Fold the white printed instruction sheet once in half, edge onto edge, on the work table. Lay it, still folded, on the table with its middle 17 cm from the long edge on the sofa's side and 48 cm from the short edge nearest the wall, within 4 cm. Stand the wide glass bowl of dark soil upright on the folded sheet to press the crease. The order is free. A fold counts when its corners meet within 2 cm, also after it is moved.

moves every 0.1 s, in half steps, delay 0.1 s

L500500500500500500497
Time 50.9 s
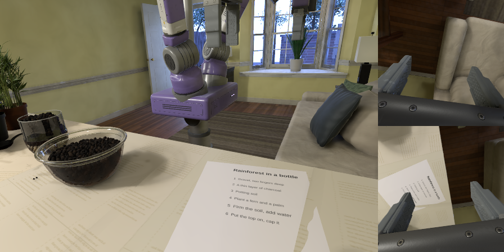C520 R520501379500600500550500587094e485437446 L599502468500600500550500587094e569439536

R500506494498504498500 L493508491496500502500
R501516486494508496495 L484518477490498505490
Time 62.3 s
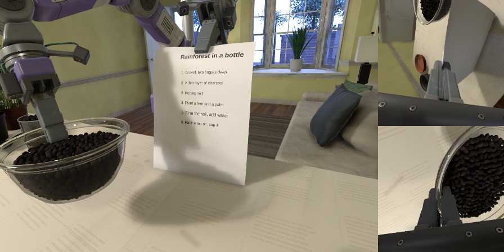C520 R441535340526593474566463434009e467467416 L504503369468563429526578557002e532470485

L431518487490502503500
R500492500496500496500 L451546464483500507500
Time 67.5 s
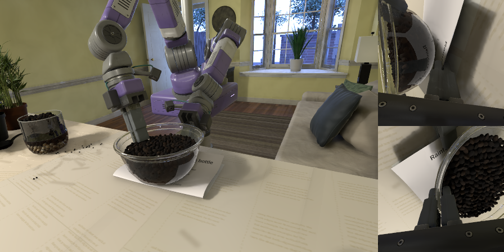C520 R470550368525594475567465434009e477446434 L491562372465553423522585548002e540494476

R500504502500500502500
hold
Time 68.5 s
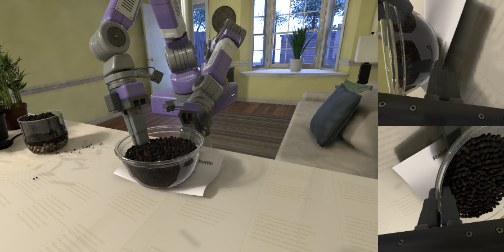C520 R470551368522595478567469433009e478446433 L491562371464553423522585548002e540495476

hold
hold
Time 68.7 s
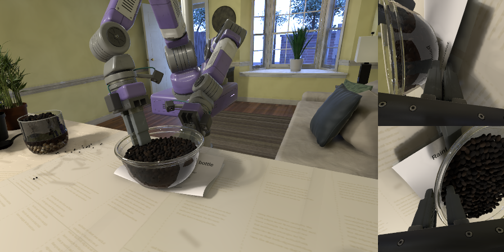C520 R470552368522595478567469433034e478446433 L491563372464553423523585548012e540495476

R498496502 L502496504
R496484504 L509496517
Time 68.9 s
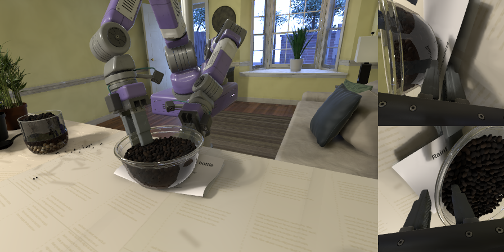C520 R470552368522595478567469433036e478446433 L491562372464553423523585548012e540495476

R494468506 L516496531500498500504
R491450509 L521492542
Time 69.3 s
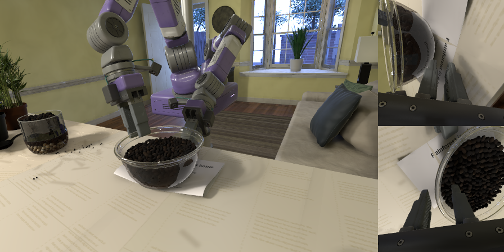C520 R469543369522595478568469433036e477442440 L495561379465553423522585548024e550488479

R483428517500500500518 L548444544500502500521
R481428520 L552436544
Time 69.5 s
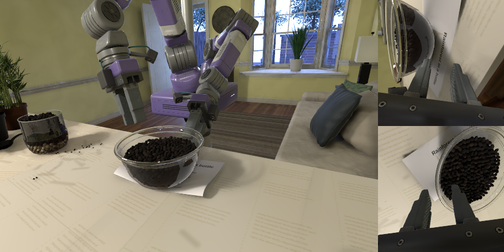C520 R467535371522595478568469433047e476439445 L500556384465553423522585548042e556482483

R479434520502500500507 L549440540502500500511
R481448516 L539452531
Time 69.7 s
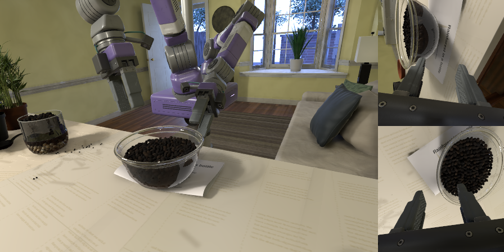C520 R465529373522595478567469433054e475438448 L504550387464553423523585547052e559478485

R487466509 L526468520
R494484504 L511484509
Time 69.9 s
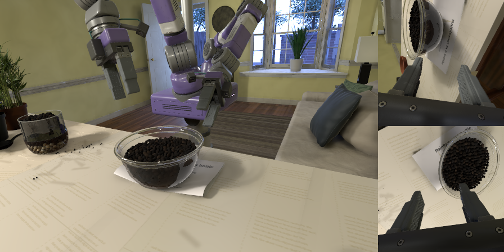C520 R463523375522595478567469433060e474437451 L509545391465553423522585548060e563472490

L504496502
hold
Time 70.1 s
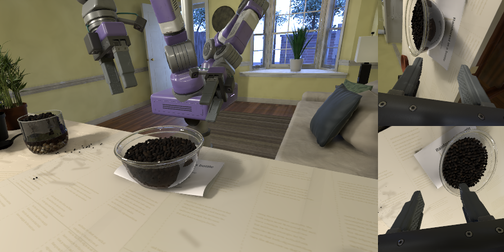C520 R463521376522595479567469433060e474436453 L510542392464553423522585548060e564470491

hold
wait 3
R500502500 L500502498
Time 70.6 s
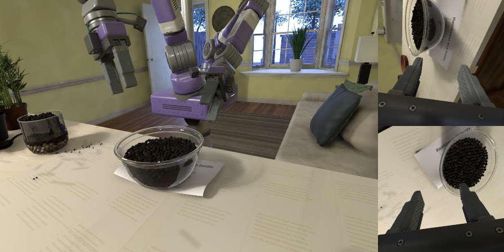C520 R463521376522595479567469433060e474436453 L510543392464553423522585548060e564470491

hold
hold
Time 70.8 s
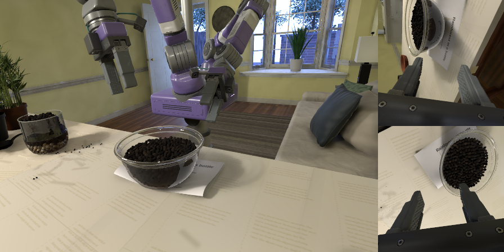C520 R463522376522595479567469433060e474436453 L510543392464553423522585548060e564471491

hold
hold
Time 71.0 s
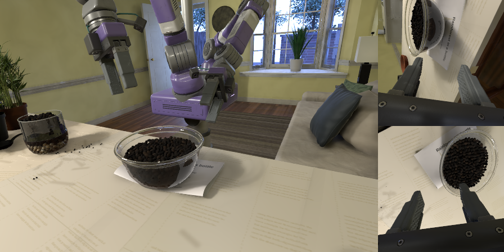C520 R463522376522595479567469433060e474436453 L510543392464553423522585548060e564471491

hold
hold
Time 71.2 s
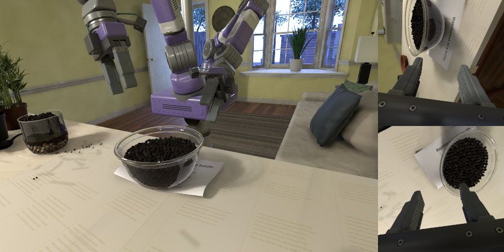C520 R463522376522595479567469433060e474436453 L510543392464553423522585548060e564471491

hold
hold
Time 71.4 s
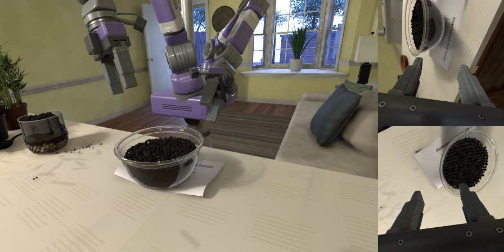C520 R463522376522595479567469433060e474436453 L510543392464553423522585548060e564471491

hold
hold
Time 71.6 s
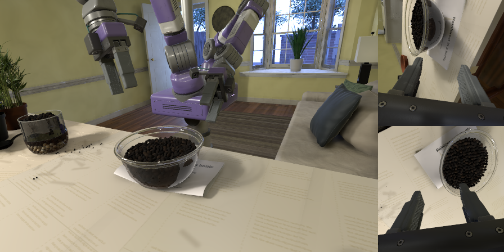C520 R463522376522595479567469433060e474436453 L510543392464553423522585548060e564471491

done
